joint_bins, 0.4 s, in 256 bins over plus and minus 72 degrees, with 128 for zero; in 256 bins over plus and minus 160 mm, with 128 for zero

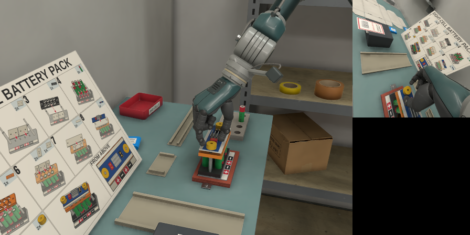R joints 143 33 -146 128 82 -22 50, 450 -41 113, 0 -1 -100, 73 68 -1, 20, tips 15 23 124, 15 71 125, 6 44 74, -10 41 66, -21 39 59. Torso joints 626. Base. Camera 289 666 517, 30 -85 -44, -94 -33 0

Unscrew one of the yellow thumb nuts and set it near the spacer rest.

111 130 154 135 105 76 193 52 128 128 128 128 128 128 128 128 128 128 128 128 128 128 128 128 128 128 128
